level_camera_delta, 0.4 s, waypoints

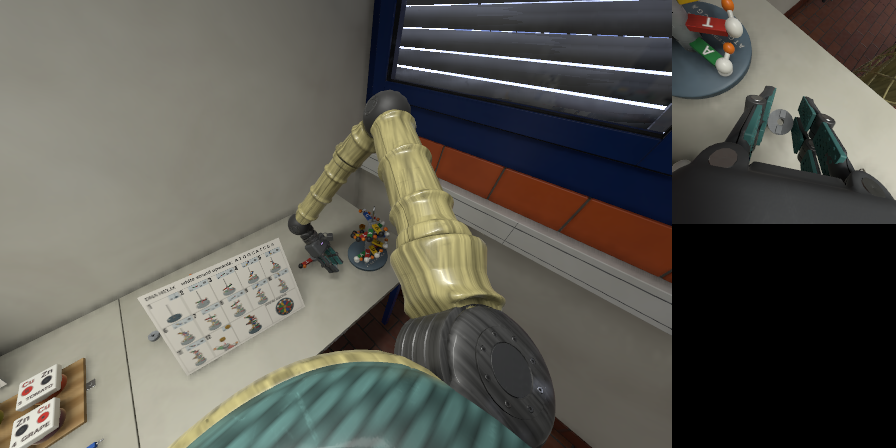R -8 763 567, 58 77 -26, -41 1 -91, 33. Base. Head -42 43. Camera 842, 0 68 73, 100 0 0

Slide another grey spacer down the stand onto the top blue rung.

R526339518500506499467 B500500500
